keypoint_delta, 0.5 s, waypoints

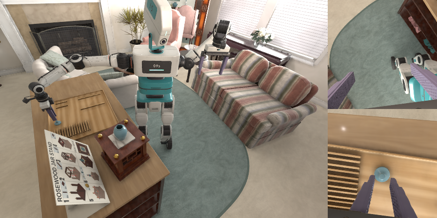R -754 836 784, 0 100 0, -50 0 86, 34. L 316 450 858, 0 100 0, -100 0 -9, 128. Base. Camera 1716, 4 67 74, 100 -6 0

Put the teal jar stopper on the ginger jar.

R500539500501501499501501499 L500500500 B500500500
